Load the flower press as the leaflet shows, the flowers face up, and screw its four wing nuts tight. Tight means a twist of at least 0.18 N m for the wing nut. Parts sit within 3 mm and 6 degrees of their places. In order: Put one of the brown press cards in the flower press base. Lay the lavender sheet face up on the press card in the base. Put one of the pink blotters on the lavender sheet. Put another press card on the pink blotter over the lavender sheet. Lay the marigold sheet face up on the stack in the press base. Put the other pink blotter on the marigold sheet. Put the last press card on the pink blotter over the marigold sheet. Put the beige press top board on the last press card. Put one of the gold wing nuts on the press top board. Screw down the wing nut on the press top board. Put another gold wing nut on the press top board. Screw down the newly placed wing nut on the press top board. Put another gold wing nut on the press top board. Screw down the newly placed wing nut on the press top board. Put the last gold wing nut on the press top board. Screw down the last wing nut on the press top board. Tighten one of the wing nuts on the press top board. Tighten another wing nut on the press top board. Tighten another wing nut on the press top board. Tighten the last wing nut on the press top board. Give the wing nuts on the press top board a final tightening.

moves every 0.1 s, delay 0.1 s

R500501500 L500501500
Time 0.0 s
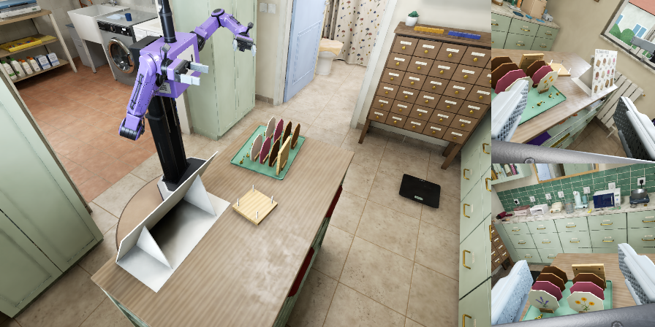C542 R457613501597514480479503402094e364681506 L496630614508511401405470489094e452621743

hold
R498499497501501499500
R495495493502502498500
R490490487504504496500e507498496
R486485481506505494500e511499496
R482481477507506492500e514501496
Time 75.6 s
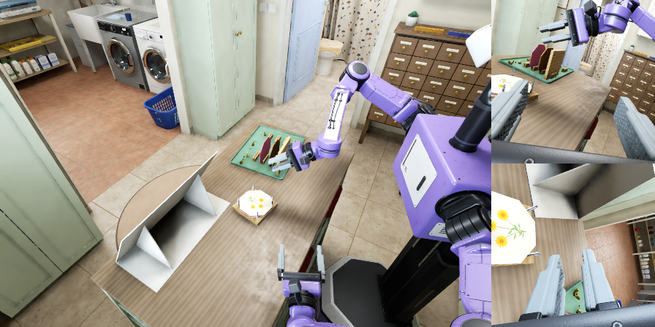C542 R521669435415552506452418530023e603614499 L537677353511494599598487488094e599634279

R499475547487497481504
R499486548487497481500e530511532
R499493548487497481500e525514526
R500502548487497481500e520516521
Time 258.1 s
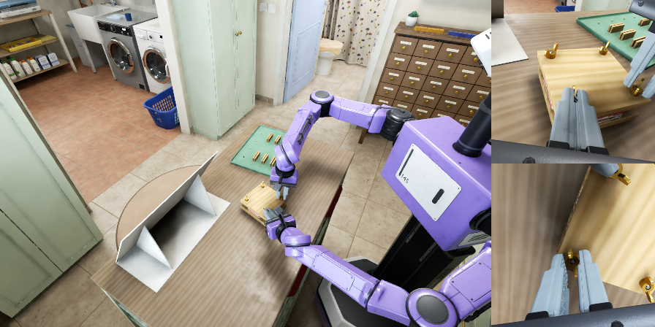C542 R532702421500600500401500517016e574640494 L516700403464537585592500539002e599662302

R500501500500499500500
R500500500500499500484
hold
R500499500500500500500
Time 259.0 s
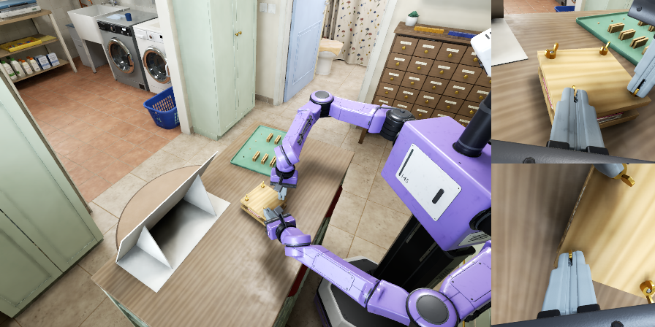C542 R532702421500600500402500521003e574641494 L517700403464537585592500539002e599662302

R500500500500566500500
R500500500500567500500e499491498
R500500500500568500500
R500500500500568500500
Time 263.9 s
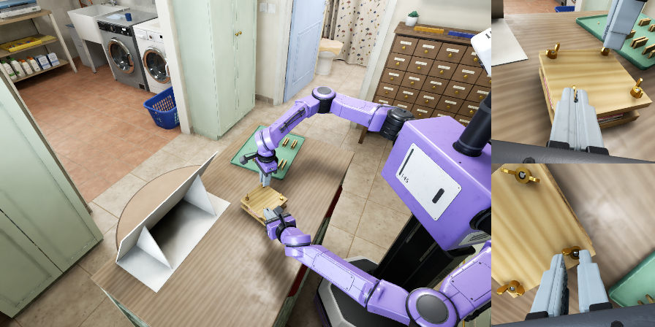C542 R516699438501600500442501581016e576638496 L516700403464537585592500539002e599662302

R499500501500440501500e500508501
R500500500500458500500
R500500499500479500500
R500499499500494500500
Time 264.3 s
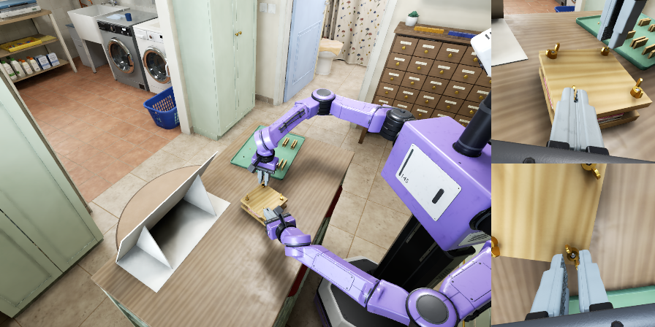C542 R516699438500600500408500539016e576640496 L516700403464537585592500539002e599662302

hold
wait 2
R500500500
R500502500
R500505500500498500500
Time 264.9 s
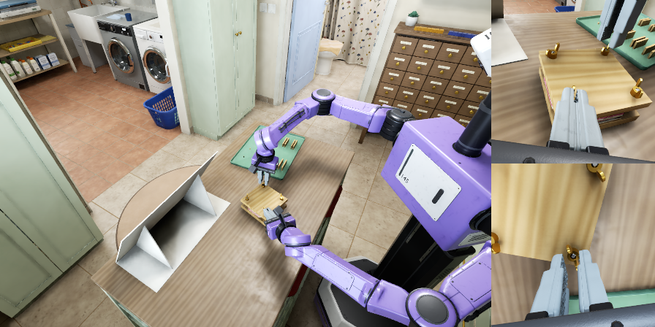C542 R516699438500600500407500537016e576640496 L516700403464537585592500539002e599662302

R500507500500497500500
R500508499500496500500
R500507499500497500500
hold
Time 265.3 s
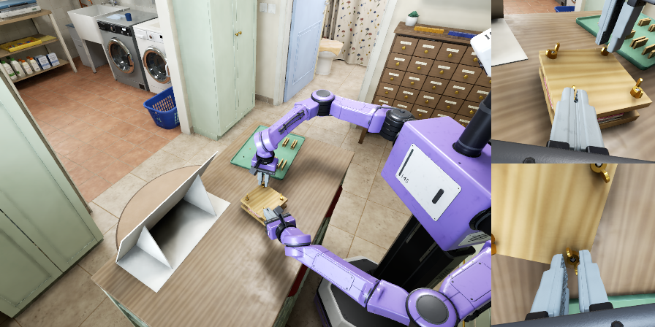C542 R516701438500600500406500534016e576641496 L516700403464537585592500539002e599662302

hold
hold
R500499500500500500484
hold
hold
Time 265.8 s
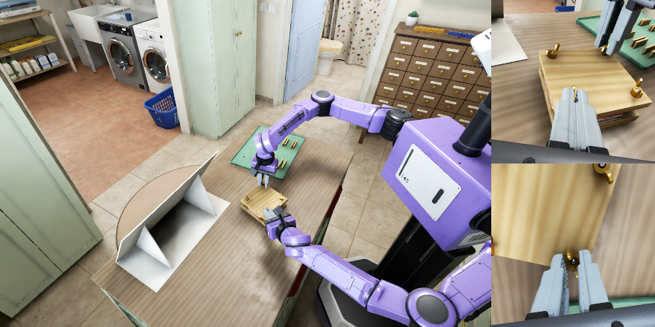C542 R516702438500600500406500533003e576641496 L516700403464537585592500539002e599662302

hold
R500500500500512500500
R500500500500533500500e500497500
R500500500500554500500
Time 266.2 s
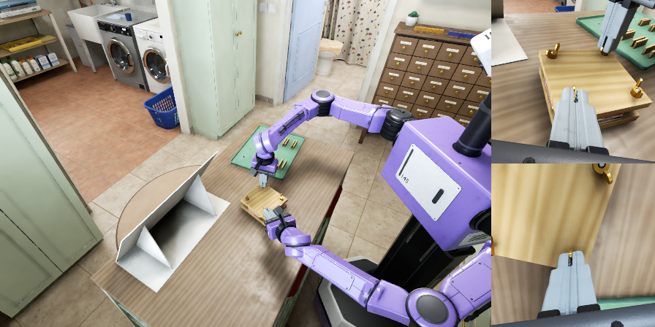C542 R516702438500600500408500540003e576640496 L516700403464537585592500539002e599662302

R500500500500564501500e500495501
R500500500500567501500
R500500500500567500500
R500500500500567500500
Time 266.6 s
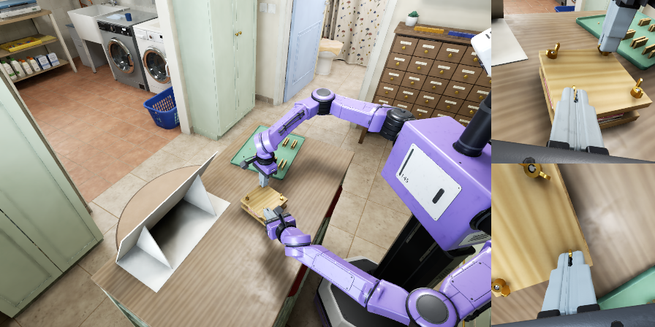C542 R516702438500600500460500592003e576638496 L516700403464537585592500539002e599662302

R500500500500567500500e500490499
R500500500500567500500
R500500500500567500500e500493499
R500500500500567500500
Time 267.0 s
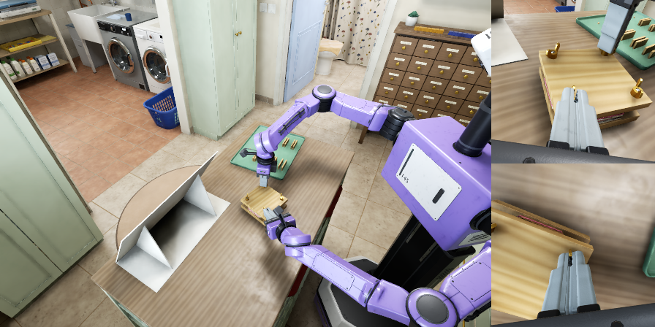C542 R516702438500600500539500592003e576634496 L516700403464537585592500539002e599662302

R500500500500567500500
R500500500500555500500e499493498
R500500500500533500500
hold
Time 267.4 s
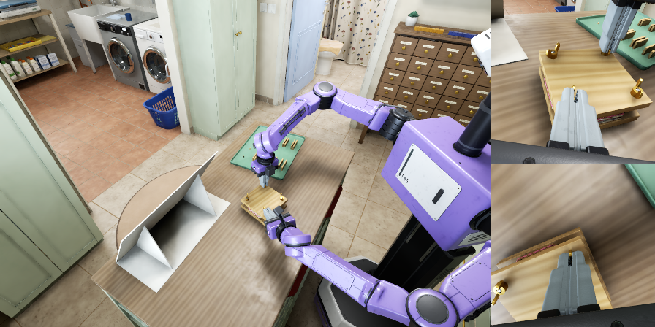C542 R516702438500600500588500547003e576632495 L516700403464537585592500539002e599662302

R500500500500503500500
hold
hold
hold
R500500500500522500500
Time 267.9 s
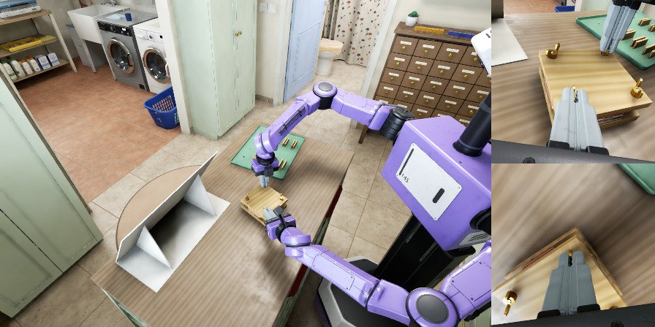C542 R516702438500600500593500537003e575632495 L516700403464537585592500539002e599662302

R500500500500541500500
R500500500500540500500
R500500500500522500500
R499500500500507500500
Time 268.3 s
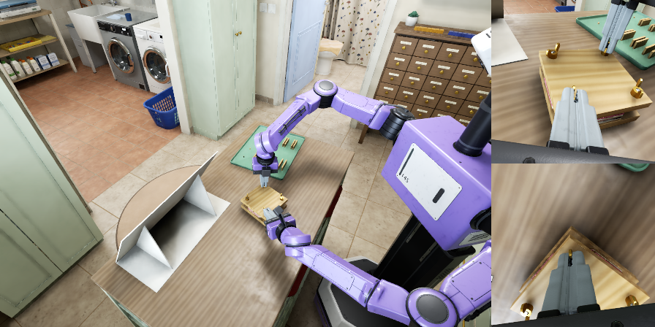C542 R516702438500600500600500504003e575629495 L516700403464537585592500539002e599662302

hold
hold
R499500500500512500500e500501500
R499500500500522500500
